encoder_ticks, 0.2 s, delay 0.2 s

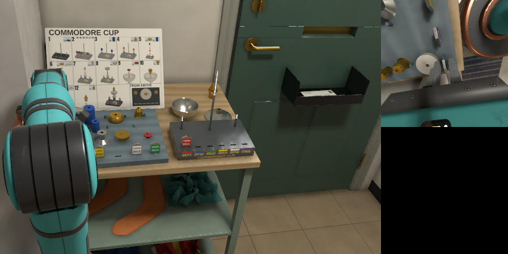R joints -21 -20 131 0 69 -84, 407 136 835, 0 0 -100, -96 -27 0, 19. Camera -502 -244 1590, 82 0 -57, 5 -100 8
1803,1825,3536,2047,2832,1088,19

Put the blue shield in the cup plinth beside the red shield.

1803,1827,3545,2047,2821,1088,19
